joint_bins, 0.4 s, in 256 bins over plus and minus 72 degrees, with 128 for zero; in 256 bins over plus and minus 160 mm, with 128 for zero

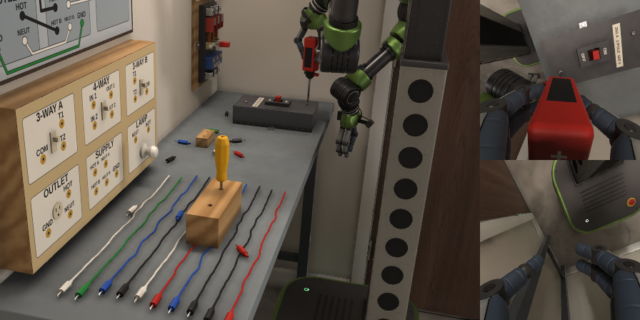R joints -36 -42 93 -22 -85 -27, 72 -280 751, 0 0 -100, 31 95 0, 40, tips 0 -29 145, 12 28 147, -12 28 147. L joints -80 10 110 -33 -96 -132, 213 -219 1079, -1 0 -100, 93 -37 -2, 35, tips 0 27 145, 12 -26 146, -12 -25 146. Torso joints 782. Base. Camera -35 1703 1492, 22 -90 -38, -97 -25 4

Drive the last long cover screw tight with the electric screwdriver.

131 128 128 126 129 126 80 128 128 128 128 128 128 128 128 128 128 128 127 128 129 129 41 128 128 128 128 128 128 128 128 128 128 128 128 128
